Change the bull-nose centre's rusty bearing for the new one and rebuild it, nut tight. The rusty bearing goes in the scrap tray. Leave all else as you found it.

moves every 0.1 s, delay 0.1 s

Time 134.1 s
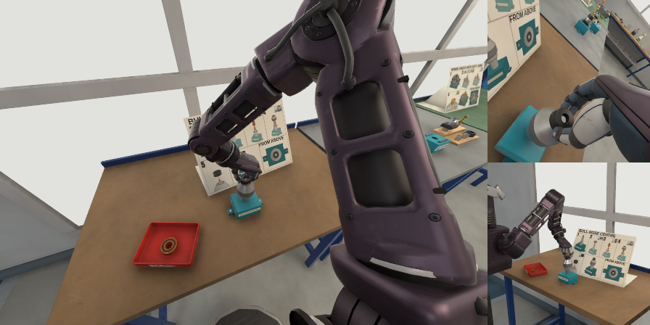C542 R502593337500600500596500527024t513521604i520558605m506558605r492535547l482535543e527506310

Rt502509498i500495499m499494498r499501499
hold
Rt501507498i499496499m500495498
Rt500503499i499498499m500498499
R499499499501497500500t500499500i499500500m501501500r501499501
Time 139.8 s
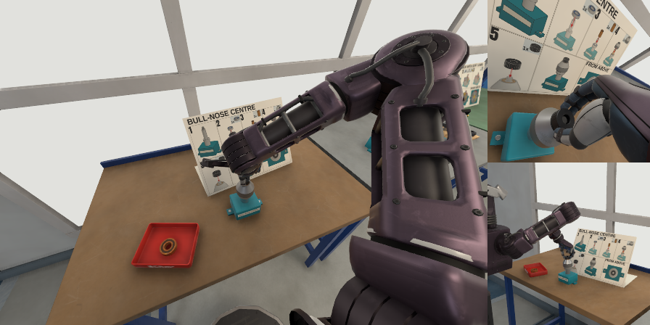C542 R501594336499600499530501595024t512521604i520557605m505557605r492534548l482534543e553515315

R500499498500559498500e435478483
R499498498500560499500e452495492
R499498498500547499500r499501499
R499499498500525499500
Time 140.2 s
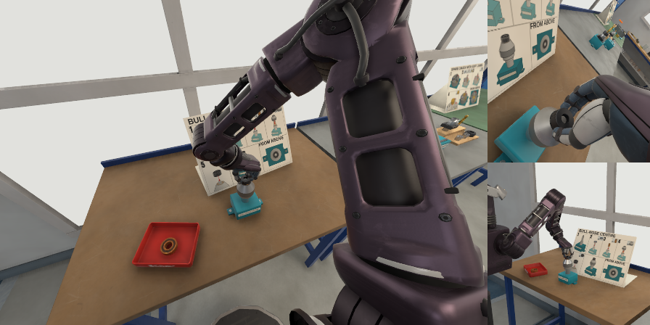C542 R502593337500600500591500542024t513520604i520557606m505556605r492535547l482535543e528505309

hold
hold
R499499499500499500500t500510498i499493498m500494498
R499499499500495500500t500503499i500498499m500498499
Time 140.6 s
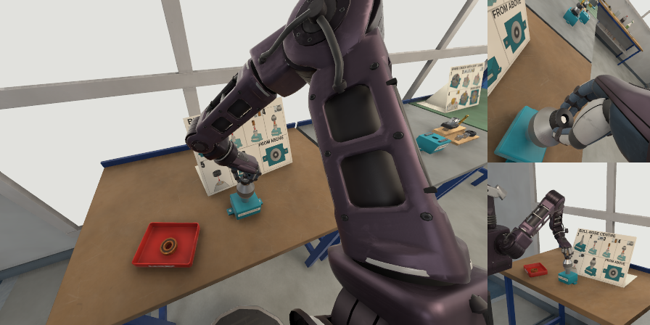C542 R502593336500600500598500522024t514520604i520557606m505556605r491536547l482535542e525507310

R499498499500478500500t500499500i500501500m500501500
R499499499501459500500t500497500i500503500m500503500
R499499499501448500500t500495500i500504500m500504500
R499499498500446500500t500496500
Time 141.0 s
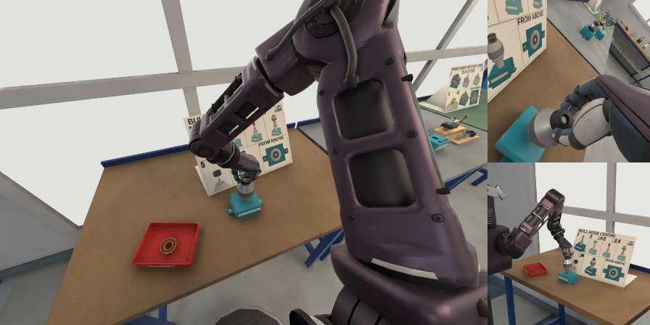C542 R502593337500600500587500549027t514519604i520559606m505558606r491536547l482535542e529505309

R499499498499446500500t500499500i500503500m500503500r500500501l500500501e548504503
R500500498500446500500t499500500r500499503l500499503e564520511
R500500499500447500500e576537514
R499500500500447500500r501498503l501497503e580551510
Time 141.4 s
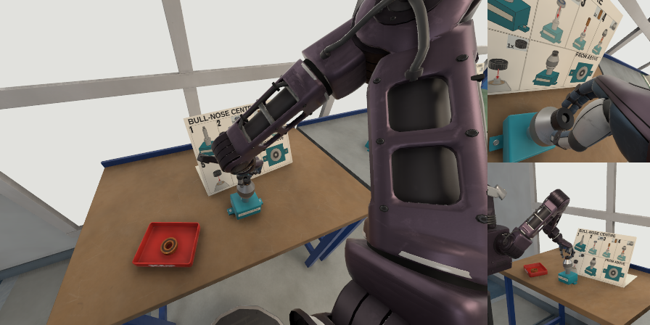C542 R502593336500600500529500596034t514516604i520563605m505562606r491535548l481535543e547506310

R499500500500447501500r500499505l501499504e576559502
R499500500500447501500l500500503e568561495
R501500500500448500500l500500503e552552490
R501500500500448500500r500500502
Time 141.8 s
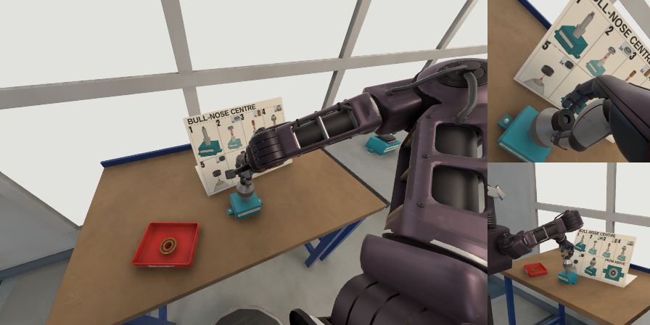C542 R501593336501600499456501590034t513516604i520563605m505562606r491534553l482533548e576527312

R500500500500451501500
R499499500500454501500e509507495
R499499501499455501500
R499499501499454501500
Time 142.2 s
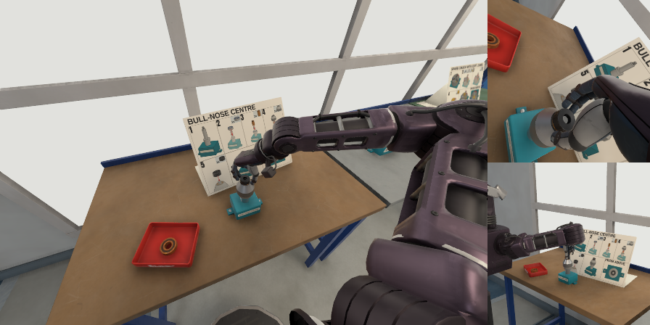C542 R502593336501600500409501541034t513516604i520563605m505562606r491534555l482533550e585537309

R499500500500452500500
R499500500500450500500e479509518
R498500499500447500500
R498499499500446501500
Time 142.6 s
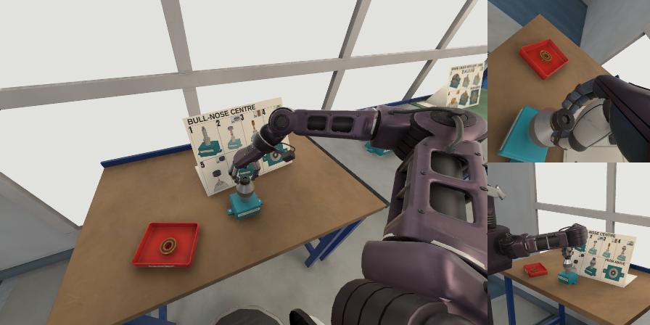C542 R502593337501600500403501476034t513516604i520563605m505562606r492534555l482533550e581541313

R499500499500452500500e468505519
R499500499500471500500
R499500499500489500500
hold
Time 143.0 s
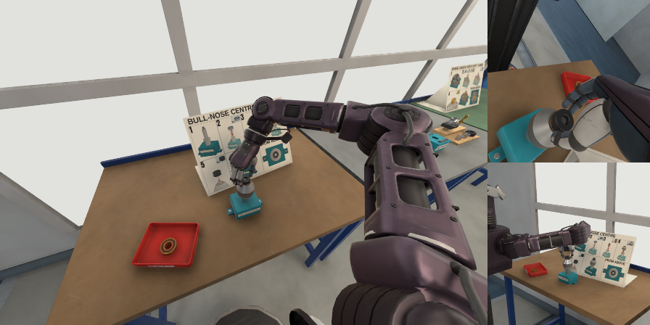C542 R502593336500600500435500424034t513516604i520563605m505562606r492534555l482533550e569543320

hold
Rt500502500i500497500m500497500
R499499499500501499500t500505500i500495500m500494500
Ri500495500
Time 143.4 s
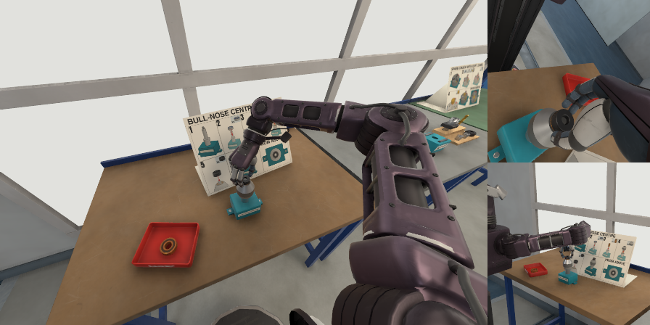C542 R502593337500600500436500423032t513516604i520562605m505561606r492534555l482533550e569543321

R499500499501502500500t500504500i500495500m500494500
R499500499501503500500t500499500i500494500m500499500
R500500499500507500500t500502500i500498500m500498499
R500500499500523500500t500509498i500497499m500496498r500500499
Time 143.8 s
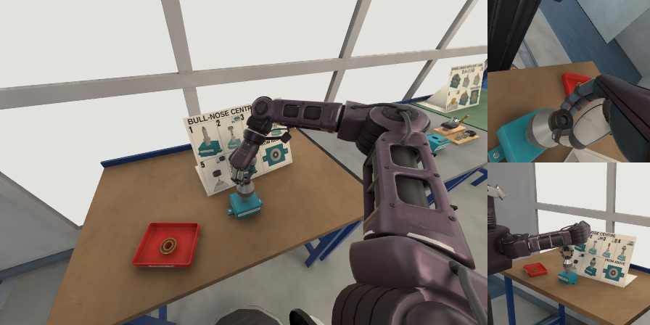C542 R502593337500600500434500425026t513518605i520557606m505557606r492534555l482533550e569543321

R500500499500539500500t501515497i499495498m500494497r500500497l501500498e527495484
R500499499500548500500t502512497m500495498
R500499499500550500500t503512497i499494498m500494498
R500499498501551500500t504513497i499493498m500492498r500500498l501500498e525489479
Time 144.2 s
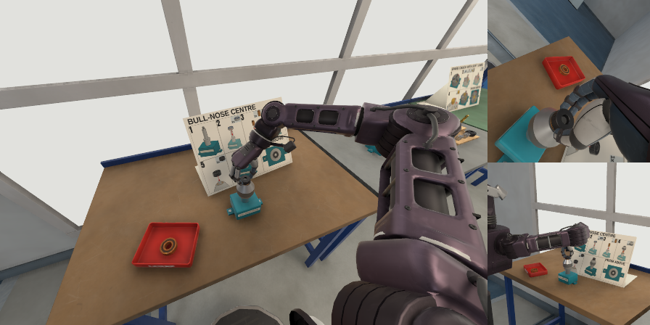C542 R502593337501600500405501469024t511520604i520557605m505557605r492534553l482533548e581541313

R500499498501549501500t503514497m500492497r500500498
R499499498500547501500t503513497i499492498r500500498l500500498
R499499497500545501500r500500498l500500498e507502495
R499499498500542500500r500500498e504511501
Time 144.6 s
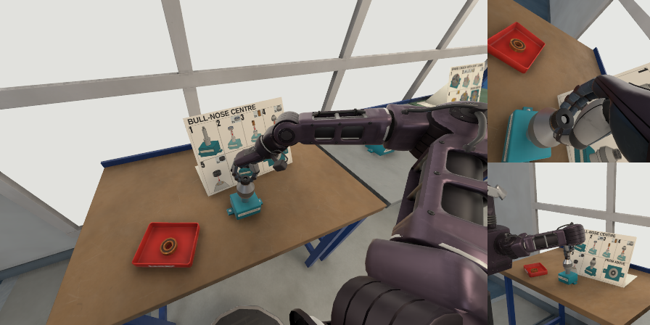C542 R502593337501600500404501528024t512521604i520557605m505557605r492533551l483533546e585537309

R499499498501540500500
R499499498501537500500t505513497r500501498l500501499
R499499498501536500500
R499499498501536500500e479487512
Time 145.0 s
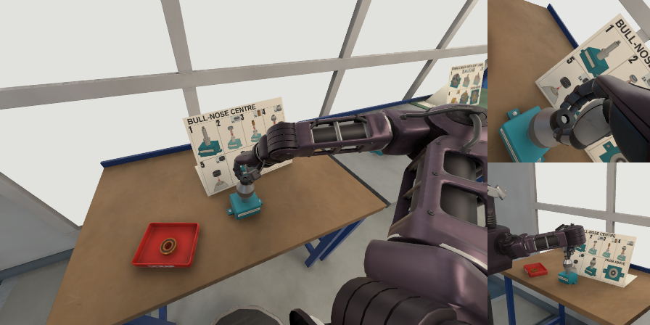C542 R502593337500600500434500575024t512521604i520557605m505557605r492534549l482533544e583538310

R499499498501536500500
R498499498500536500500r500501499l500501499e466475512
R498499498500536500500e460465508
R498499498500536499500e455460504
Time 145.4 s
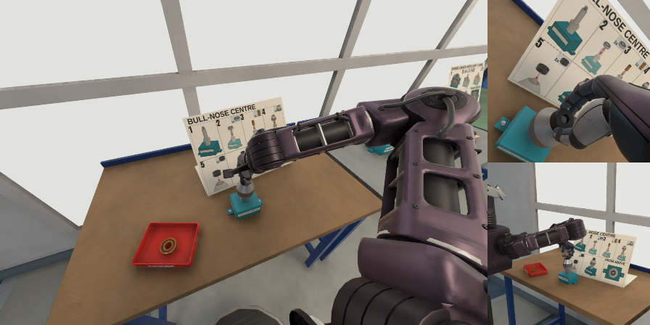C542 R502594337499600500477500597024t512521604i520557605m505557605r492534548l482534544e573532315

R499499498500536499500e452460499
R500499498500537499500e451463496
R501499498501537499500m499489497r499501500e451466492
R501499498501531499500e458474491
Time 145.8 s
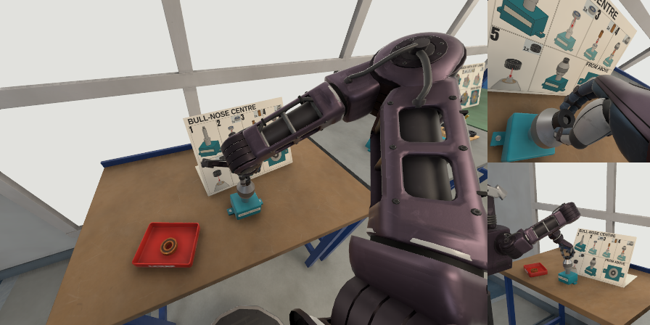C542 R502594336499600499527501596023t512521604i521556605m506559605r492535547l482535543e555517316

R501499498500522499500t507513497e470483493
R500499498500496500500e506503501
hold
Rt509513497
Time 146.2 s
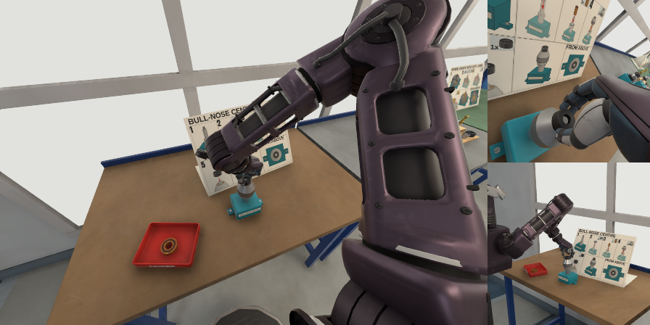C542 R502594337500600500550500587023t510522604i521556605m505558606r491536547l482535543e546511314

hold
hold
R499500498500500499500t505510498i498495499m500493498
R499500498500499499500t502504499i499498499m500498499e496495497
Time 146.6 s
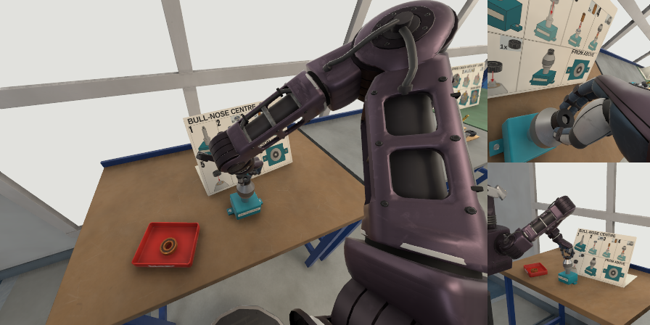C542 R502593337499600500544500590023t513521604i521556605m505557606r491536547l482535543e547512314

R499499498500498499500t500499500i500501500m500501500e496492495
R500499498500493500500t500497500i500503500m500503500e501493495
R500500498500476500500t500495500i500505500m500504500
R500500499500461500500
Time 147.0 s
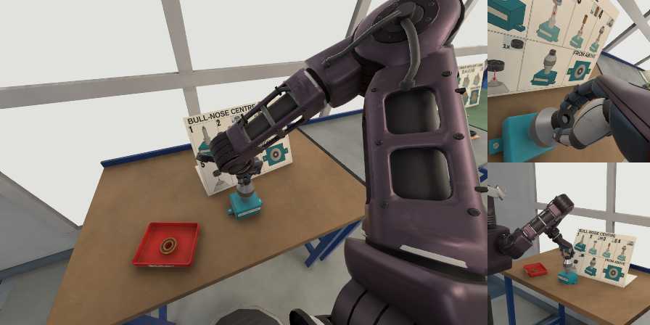C542 R502593337500600500540500592027t513520604i521558605m505560606r491536547l482535543e547510313

R500499499500468500500i500502500
Ri500501500m500501499r500500501l500500501
Ri499500500r501497503l501498503
Rr500498505l501498504
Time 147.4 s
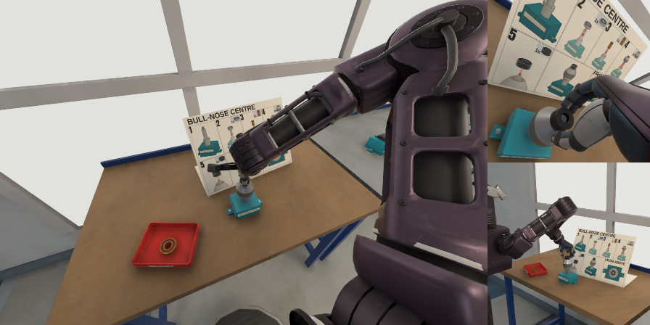C542 R501593336500600500502500600034t512516604i521562605m505563605r491536548l481535543e557512312

Rr500499503l500499502
Rt500505500i500495500m500495500r500500505l500500505
hold
Ri500495500m500495500
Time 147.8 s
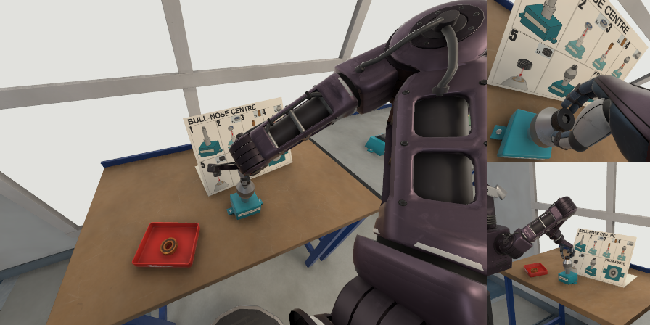C542 R502593337500600500503500600030t512518604i520560605m505561605r492534553l482533548e557512312

Rt500504500i499500500m500499500
Rt501505499i499497499m500497499
Rt502518495i499490498m500491497r500500498l500500498
Rt503529488i498484495m499485494
Rt504532486i498482494m499483493r500500497l501500498
R500500498500502500500t503532486i498482494m499483493l501501498
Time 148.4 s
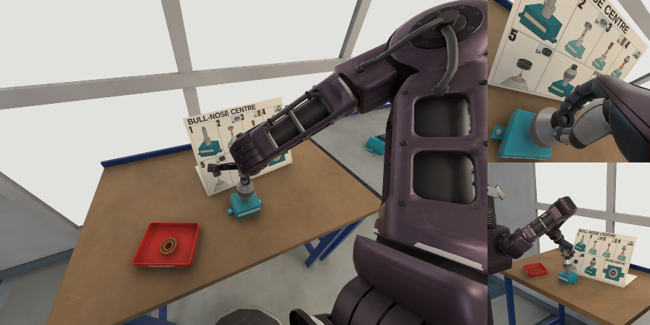C542 R502594336500600500503500600023t513522604i520557605m505558605r492534553l482533549e557512312

R501500497500507500500t502529489i498483495m500484494r500500498
R500500495500512500500t501522492i498487496m500488495r500500498l500500498
R499500494500514500500t502525490i497485495m500486494r500500498l500500498
R499500494500514500500t503528488i497483494m499483493r500500498
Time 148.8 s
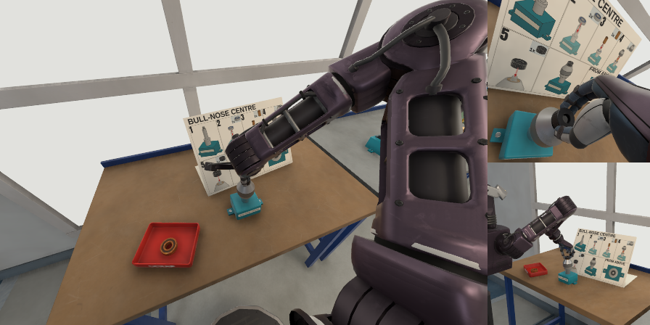C542 R502593336500600500514500599023t512523604i521558605m505559605r492534551l482534547e555511312

R500500494499513500500t505530487i497481494m499480492r500500498l500500498
R500500494499513500500t507529487m499479491r500501498
R500500494499514499500l500501498e485496500
R500500494500512499500i497481493e483493498
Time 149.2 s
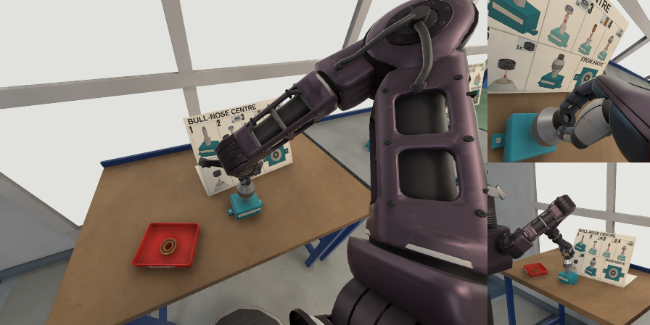C542 R501593335500600500532500595021t509525603i521558606m505560606r492534549l482534544e550511312

R499500495500509500500e487493497
R500499495499507500500t510527488i496480493r500501499l500501499e491495497
R500499495499506500500e493497498
R499499495499505500500e494498499
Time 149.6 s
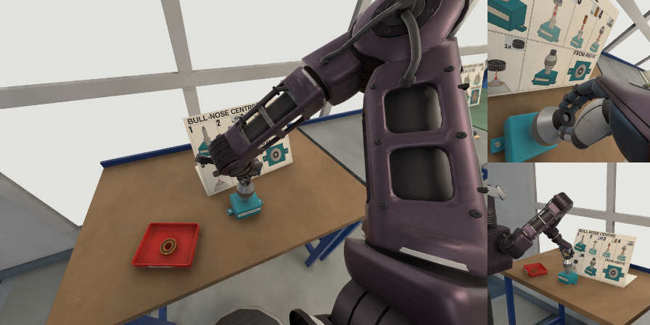C542 R501593335500600501543500590020t508526603i523557605m505560606r492535547l482535543e544508311

R499499495499505500500t512527488m499478490r499501499
R499500495499505500500
R499500495500505500500i494480492
R499499495500505500500
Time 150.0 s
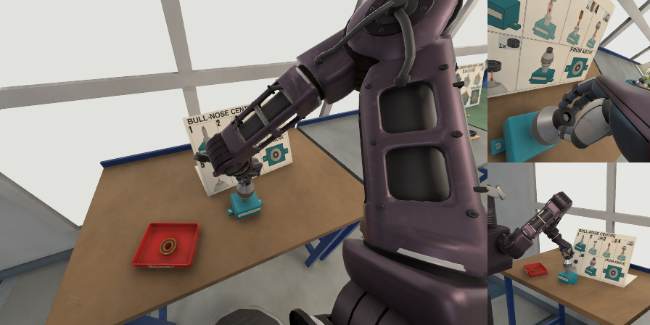C542 R501593335500600500548500588020t508526603i524557605m503560605r491536547l481536543e543508311

R499499495499505500500t513527487
R499500495499505500500e494498499
R499500495499506500500e492496497
R499499495500506500500i493479492e491496497
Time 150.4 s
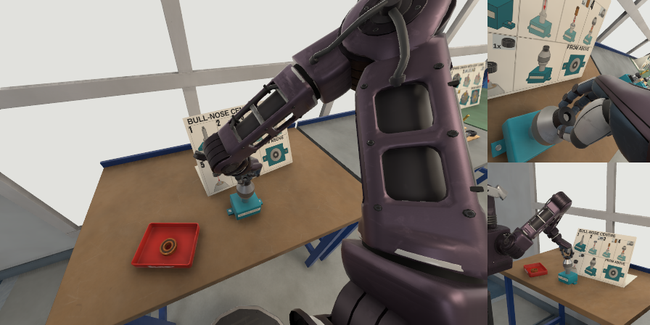C542 R501594335500600500553500585020t510526603i524557605m503560605r491536547l481536543e541507311

R499499495499505500500e493497497
R499500495499505500500e492497497
R500500495499506500500
R499499495500506500500t511527487i497478492
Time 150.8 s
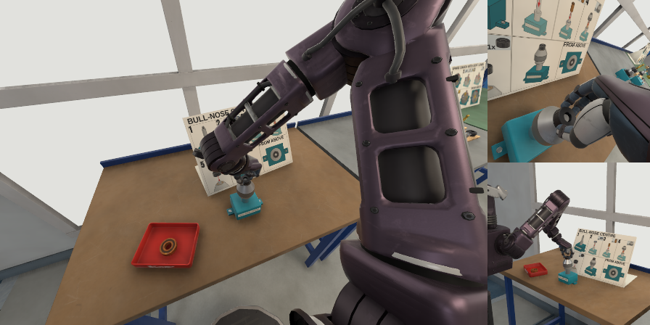C542 R501593335500600500559500581021t511526603i520559605m502560605r491536547l481536543e538505309

R499500495500506500500
R500499498500498500500
Ri496477491
hold
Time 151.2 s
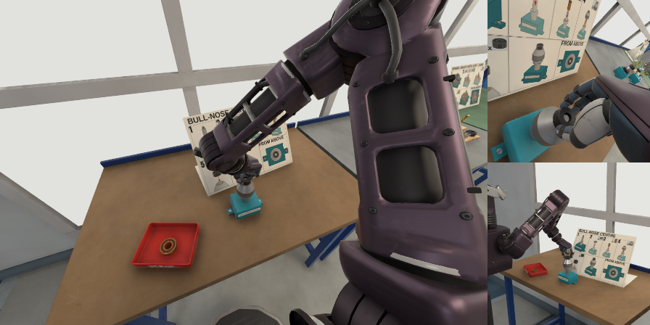C542 R501593336500600501558500581021t512525603i521558605m502559605r491536547l481536543e538505310

hold
R499499497
Rt506515495i498489497m502489496
R500499497499501500500t500501500i501500500m500499500
R500498498t500498500i500502500m500502500
Rt500496500i499504500m499504500
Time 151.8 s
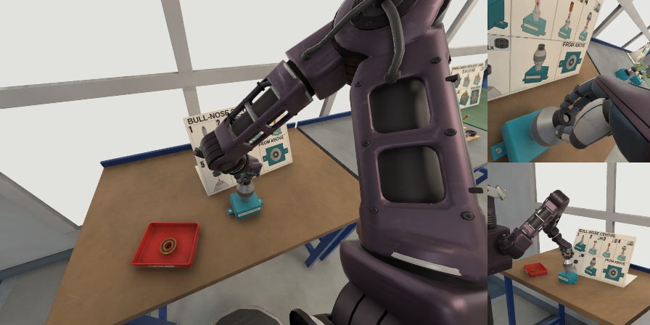C542 R501593336500600500558500582023t512524603i521558605m503560605r491536547l481536543e538506310

R501498499t501488500i499510500m500510500r500500501l500500501
Rt501479500i499519499m501519499r500498505l501498504
R501494500500499500500t501483501i499515500m502512500r500499504l500499503
R500486500500498500500i499507500m502506500r501498504l501498504
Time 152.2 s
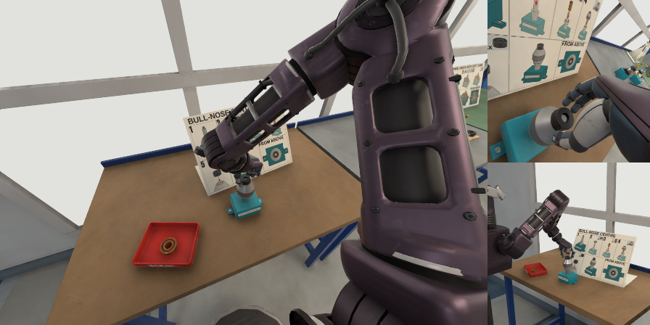C542 R502593336500600500558501581045t512513604i520570606m502570606r491535548l481535544e539505310

R500479499500494500500i500499500m502499500r500499504l500500502
R502475498500487500500r500499504
R505475499501482500500r500501503l500500501
R509476500501480500500r500500502l500500501
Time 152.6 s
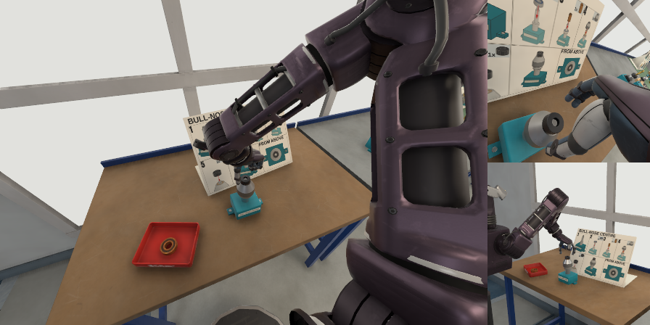C542 R502584336499600500548501588061t513502605i520576605m505576605r491533554l482534548e549502306

R513479500500480500500t500501500r500500501l500500501
R517481499500481499500l500500501
R519483499500481499500e548513489
R519484500500480500500e552523491
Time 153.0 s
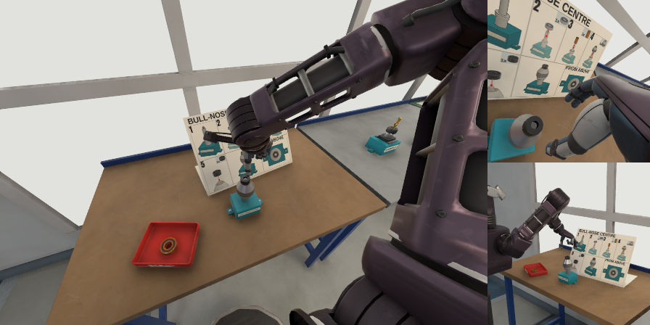C542 R508576337500600500522500598060t513503605i520575605m505575605r492534555l481534549e566503300

R519485500500480500500e552530492
R519484500500481500500e548534491
R519484500500481500500e544537490
R519484500500481500500e539538490
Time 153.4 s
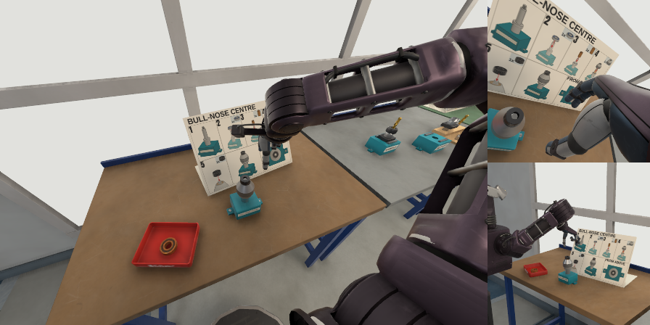C542 R515570337500600500497500600060t513503605i520575605m505575605r492534555l481534549e581513298

R519484500500481500500e533537490
R518485500500482499500e526534491
R513489500500486499500e517526494
R506495500
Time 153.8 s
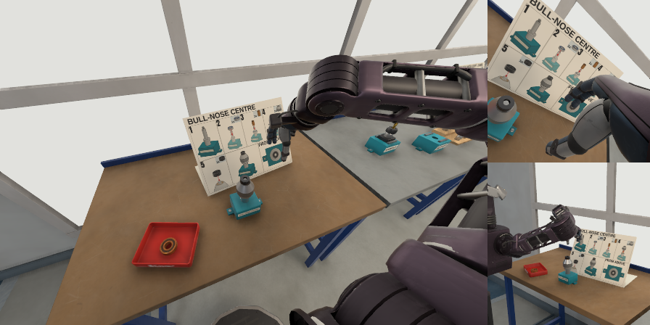C542 R523564337499600500471500596060t513503605i520575605m505575605r492534555l481534549e595528294

R500499500500498500500
hold
hold
hold
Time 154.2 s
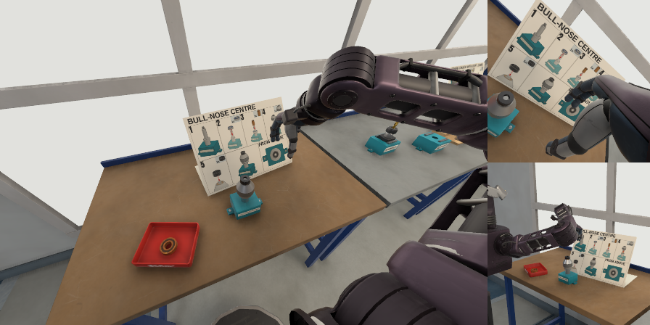C542 R525563337500600500465500594060t513503605i520575605m505575605r492534555l481534549e597531293

hold
hold
hold
hold
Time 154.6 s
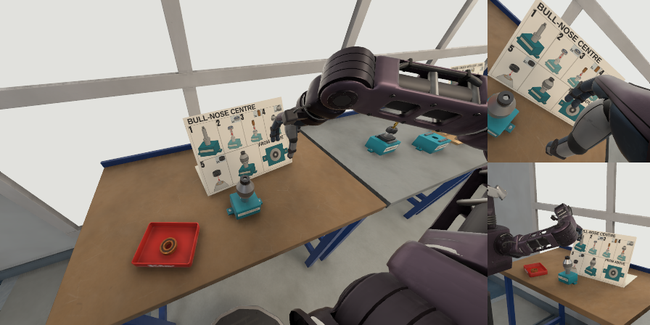C542 R525563337500600500465500594060t513503605i520575605m505575605r492534555l481534549e597531293

hold
hold
